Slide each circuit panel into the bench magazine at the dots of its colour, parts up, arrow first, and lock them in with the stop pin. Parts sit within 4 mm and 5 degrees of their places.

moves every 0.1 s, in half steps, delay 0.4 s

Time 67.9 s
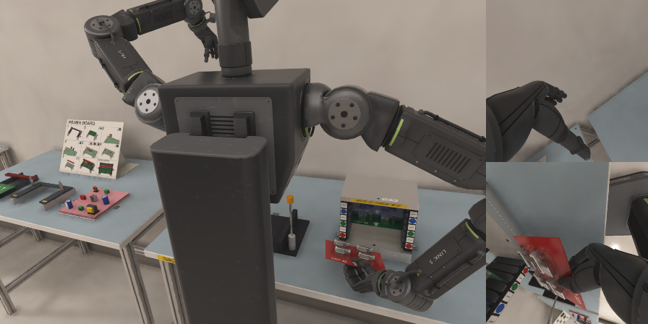C524 R562656426474486596485598510000t513534604i518545606m504545605r490542602l478542592e608573372 L467528558500600500464500407081t513510603i518411604m503411605r489410602l476412586e402502490

R516506503505510491500
hold
hold
hold
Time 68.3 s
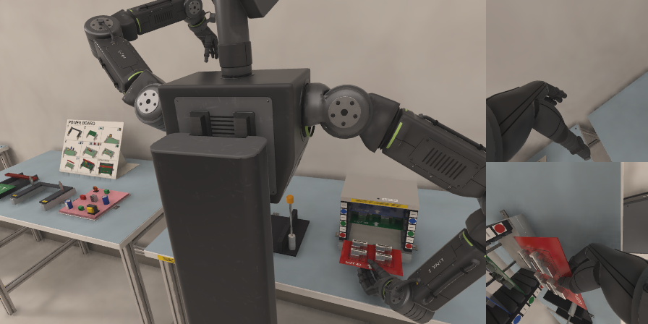C524 R573659426485483597506598518000t513534604i518545606m504545605r490542602l478542592e604577370 L467528558500600500464500407081t513510603i518411604m503411605r489410602l476412586e402502490

Rt499510496i499494498
hold
R497500500
R496500502
hold
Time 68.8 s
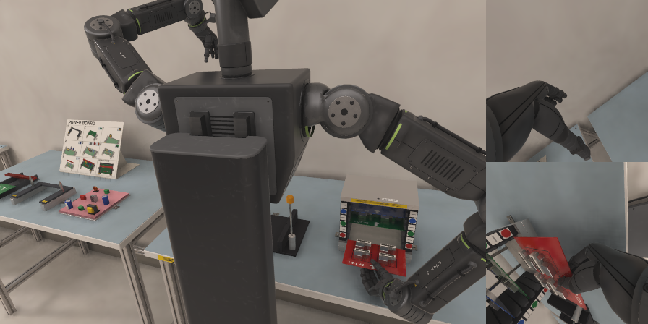C524 R574660427487482598508598519000t513534604i518545606m504545605r490542602l478542592e604578370 L467528558500600500464500407081t513510603i518411604m503411605r489410602l476412586e402502490

hold
hold
R499498502501500498500
R502498504
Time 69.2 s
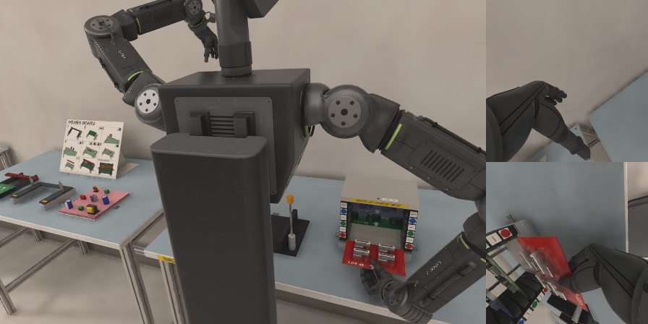C524 R574660427487482598508598519000t513535604i518546606m504545605r490542602l478542592e604578370 L467528558500600500464500407081t513510603i518411604m503411605r489410602l476412586e402502490

R502496510503502497500
R506496515503502497500
R507496522503502497500
R509498526
R512498529
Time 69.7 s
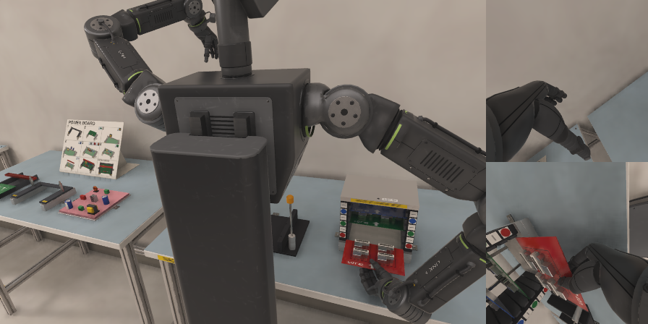C524 R574660427487482597508598519000t513535604i518546606m504545605r490542602l478542592e604578370 L467528558500600500464500407081t513510603i518411604m503411605r489410602l476412586e402502490

R512498529501500498500
R512498526
R509498521
R507498516
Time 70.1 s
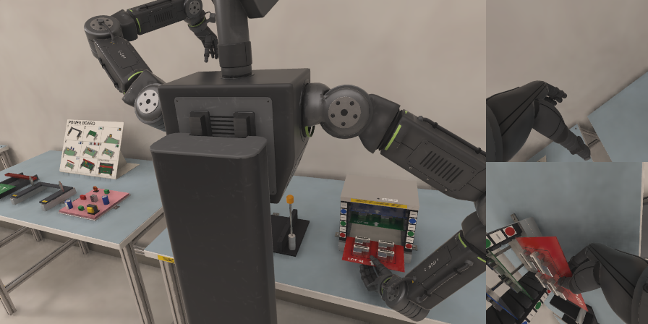C524 R575659431488481597510597520000t513535604i518546606m504545605r490542602l478542592e604578371 L467528558500600500464500407081t513510603i518411604m503411605r489410602l476412586e402502490

R504498511
hold
hold
hold
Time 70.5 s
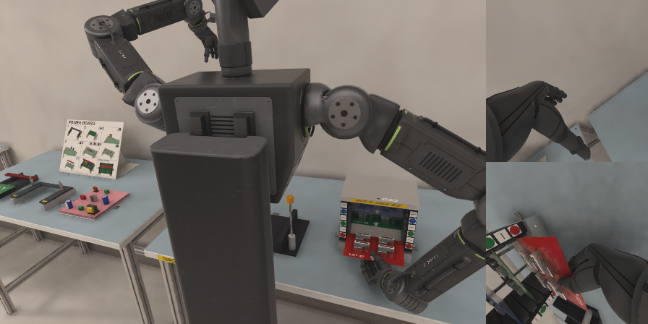C524 R577659435488481597510597520000t513535604i518546606m504545605r490542602l478542592e604578372 L467528558500600500464500407081t513510603i518411604m503411605r489410602l476412586e402502490

hold
R500500500498500499500i500492498
R502500504497500500500
R505500512495500503500
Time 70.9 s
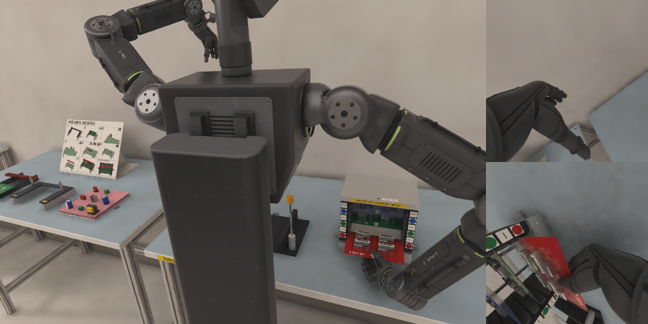C524 R577659437488481597510597521000t513535604i518546606m504545605r490542601l478542592e605578373 L467528558500600500464500407081t513510603i518411604m503411605r489410602l476412586e402502490

R509500521490500505500
R511500527486500507500
R513500532484498507500
R516500534482498509500
R516502534481498510500
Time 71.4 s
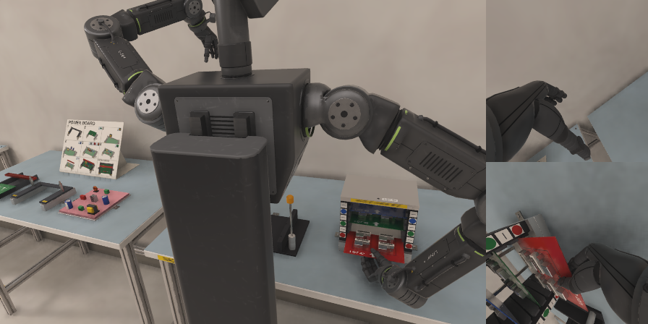C524 R578660438488483598510598518000t513534604i519545606m504544605r490542601l478542592e605578373 L467528558500600500464500407081t513510603i518411604m503411605r489410602l476412586e402502490

R514502533482500509500
R511502527485500508500
R509500521489500507500t499510497i499495498
R507500514t499508498i499497499
